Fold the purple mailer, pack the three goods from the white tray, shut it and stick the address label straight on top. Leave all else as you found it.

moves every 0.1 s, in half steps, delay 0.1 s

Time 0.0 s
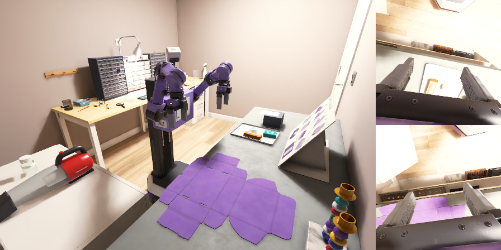C524 R486591463500600500554500584094e462537543 L551591525500600500554500584094e543561605

hold
R500498500 L500498500
R500492500e500492500 L500490500e500492500
R500482500e500482500 L500480500e500480500
R500470500e500468500 L500470500e501468502
R501458502e500458500 L500460500e501458502
R501448502e500450500 L501448502e500450500
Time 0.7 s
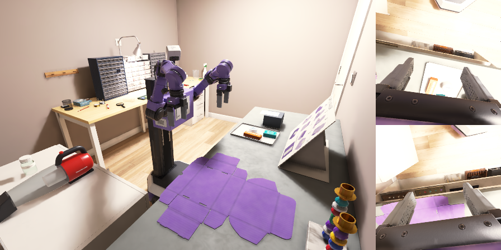C524 R486588462500600500554500584094e462535543 L551588525500600500554500584094e543559605

R500438500e498446501 L500438500e495444497
R500432500e498444499 L500432500e494440500
R498432501e498442499 L498432501e496440499
R500434500e498440501 L500434500e498438501
R500438500e500440500 L500438500e500440500
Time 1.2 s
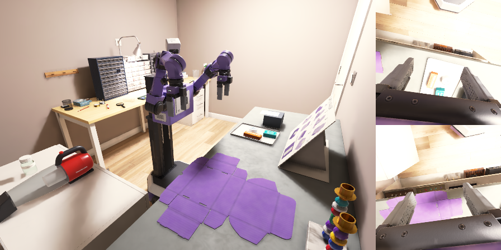C524 R486575463500600500554500584094e462524543 L551575525500600500553500585094e542548605

R500438500e500440500 L502438499e501438502
R500440500e500440500 L500438500e500440500
R500440500e500440500 L500438500e500440500
R500440500e500440500 L500438500e500440500
R501438502e500440500 L500440500e500440500
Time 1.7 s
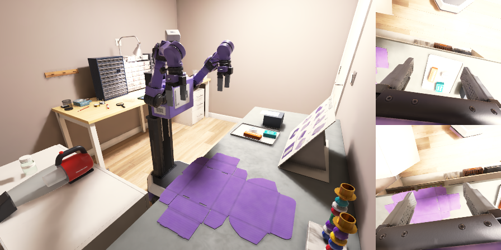C524 R486563462500600500554500584094e462512543 L551563525500600500553500585094e542535605

R501438502e500440500 L500440500e500440500
R501438502e498440501 L500440500e500440500
R500438500e500440500 L500438500e500440500
R500440500e500440500 L500438500e500440500
R500440500e500440500 L500440500e500440500
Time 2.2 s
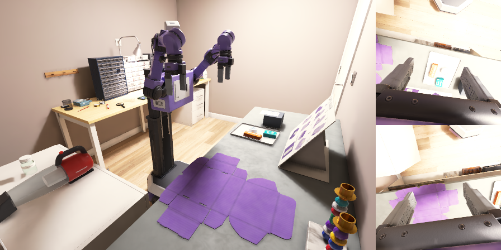C524 R486550463500600500554500584094e462499543 L551550525500600500553500585094e542523605

R500438500e500440500 L500438500e499438502
R500440500e500440500 L501440502e500440500
R500440500e500442500 L500440500e501440502
R498442501e500442500 L500442500e500442500
R500440500e500442500 L500440500e500442500
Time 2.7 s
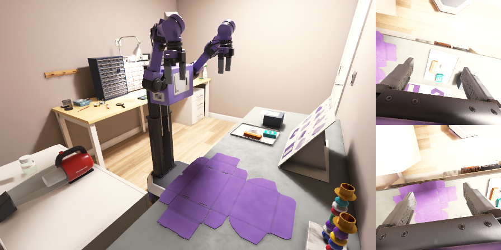C524 R486538463500600500554500584094e462487543 L551538526500600500554500584094e542511605

R500440500e500442500 L500438500e500440500
R500438500e500440500 L500438500e501440502
R501442502e500440500 L501442502e500440500
R501450502e501442502 L501450502e504444501
R500460500e502450501 L500460500e507452502
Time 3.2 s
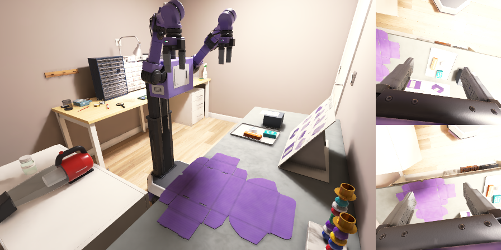C524 R486526463500600500554500584094e462475543 L551526526500600500554500584094e542499605

R500472500e502464501 L500472500e505466503
R500484500e502480499 Le502480501
hold
L500496500
hold
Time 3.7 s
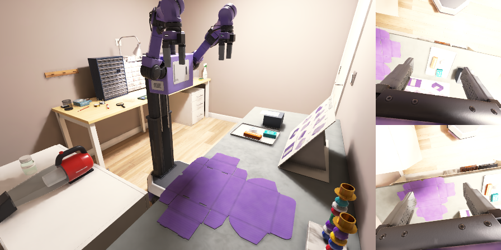C524 R486522463500600500554500584094e462468543 L551522526500600500554500584094e543492605

hold
hold
hold
B500500496
B500500489
B500500478
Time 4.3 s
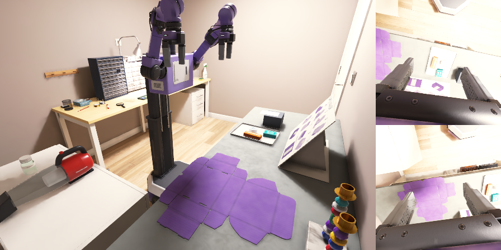C524 R485522463500600500554500584094e462468543 L551522525500600500554500584094e543492605

R496500499 B500500468
B500500459
L497500497 B500500450
L498500499 B500500442
R498498501 B500500435
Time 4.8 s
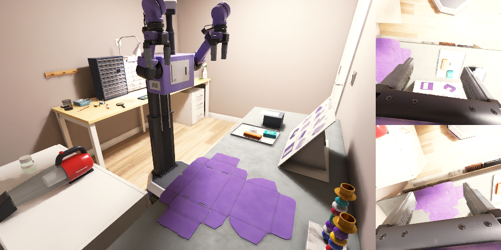C524 R465522460500600500565500576094e454468543 L539522513500600500565500576094e542492595

B500500429
R496498501 L498498501 B500500423
B500500419
R496500501 B500500416
L498500501 B500500414
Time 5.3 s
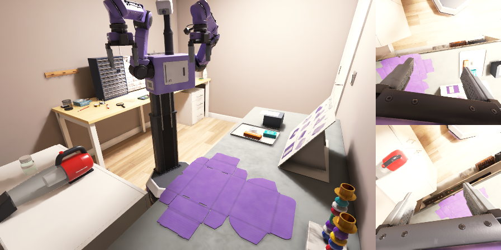C524 R426522464500600500583500556094e438468547 L511522496500600500583500556094e536492575

B500500413
B500500413
B500500415
B500500418
B500500422
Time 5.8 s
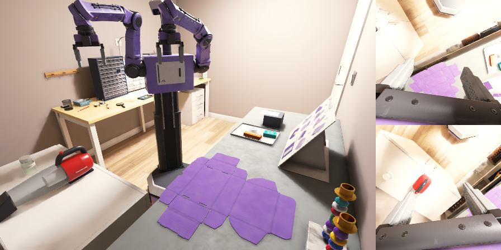C524 R384522481500600500596500529094e421468556 L475522486500600500596500529094e522492553

B500500427
B500500433
B500500440
R504498499 B500500448
B500500457
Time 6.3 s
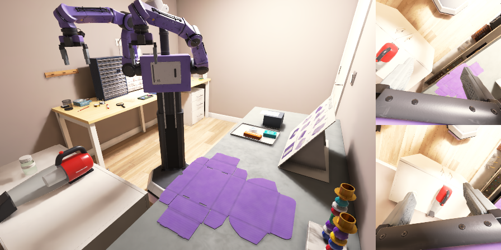C524 R356522503500600500600500505094e410468568 L446522486500600500600500505094e507492540

B500500466
L504498499 B500500476
R504500499 B500500486
R503500497 L506498498 B501500495
B507500500
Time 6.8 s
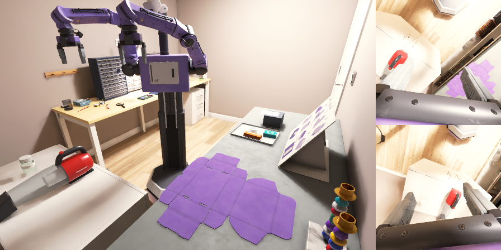C524 R347522513500600500600500496094e406468574 L434522488500600500600500496094e499492535

L504500499 B517500501
B528500501
B538500501
B547500501
B555500500
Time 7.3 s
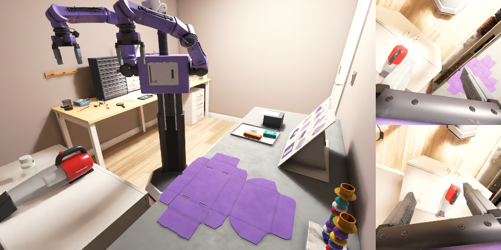C524 R347522501500600500600500496094e405468563 L435521476500600500600500496094e499492525

B561500500
B566500501
B570500501
B573500501
B574500501
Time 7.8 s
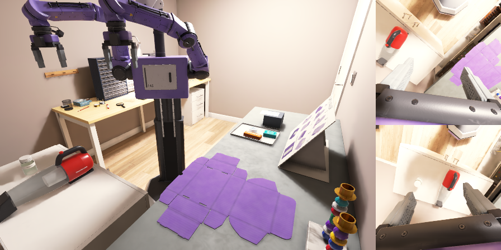C524 R346522468500600500600500496094e404468532 L433521443500600500600500496094e498492493

B573500501
B570500500
B565500500
B560500500
B553500501
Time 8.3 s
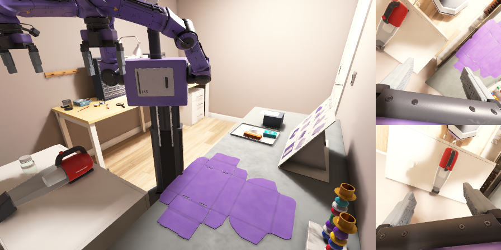C524 R345522431500600500600500496094e403468496 L432522406500600500600500496094e497492457

B545500501
B535500500
B526500500
B515500500
B506500502
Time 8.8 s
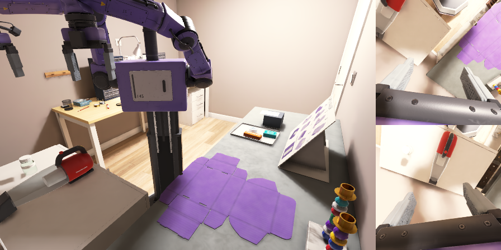C524 R344522411500600500600500496094e402468474 L432522386500600500600500496094e496492436

B500500509
B499500522
R504498501 B499500537
L507502496 B500500550
R508500492 B500500561
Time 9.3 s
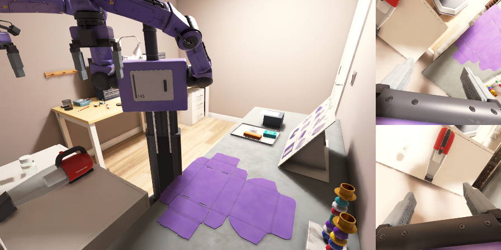C524 R351522405500600500600500503094e404468470 L440521386500600500600500504094e500492437

B500500569
B500500576
L501498504 B500500580
B500500581
B500500579
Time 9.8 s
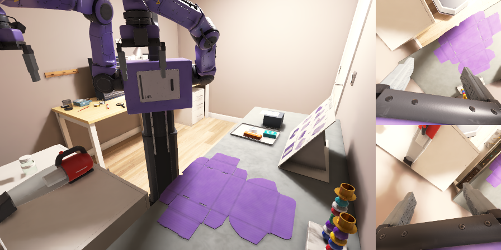C524 R381522380500600500596500529094e414468458 L472522386500600500596500529094e516492450

B500500576
B500500570
B500500562
B500500551
L496498501 B500500539
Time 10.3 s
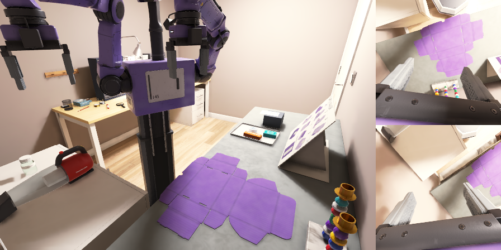C524 R415522366500600500586500552094e428468449 L502522393500600500586500552094e529492467

R496500501 B500500525
B500500512
R494500500 L495500497
L496500499
hold
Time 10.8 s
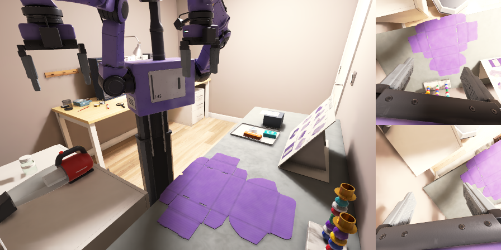C524 R424522364500600500582500557094e433468447 L509522396500600500582500557094e532492473

hold
hold
hold
L500502500
L501504496497500497500
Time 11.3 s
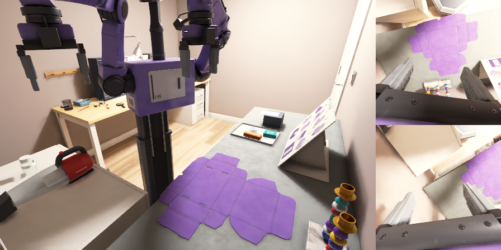C524 R423522364500600500582500557094e433468447 L509522396500600500582500557094e531492473

L503510489493500491500
L507516479488498485500
L507520471480498481500e512508497
L504520462473498476500e518510497
L497516451462500475500e524514496
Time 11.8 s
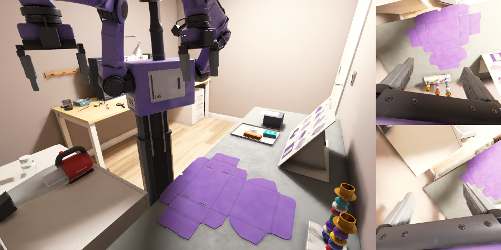C524 R423522364500600500582500557094e433468447 L509524393508599493582497558094e532492473

L486508440452502476500e524512498
L471494431440506477500e528514496
L450472424427510483500e531516498
L425444423415516492500e535520499
L410416427404520506500e541524499
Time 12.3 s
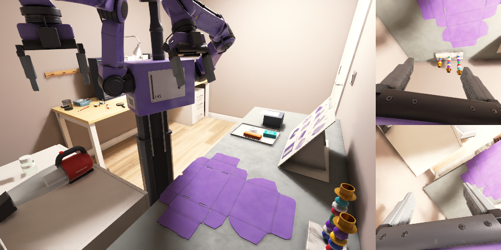C524 R423522364500600500582500557094e433468447 L505524380523587457583506555094e537495472

L411392439400520519500e552532500
L421370455395520533500e565540503
L433352475394522544500
L447346488394530544500e572544511
L459364493402536529500e563532518
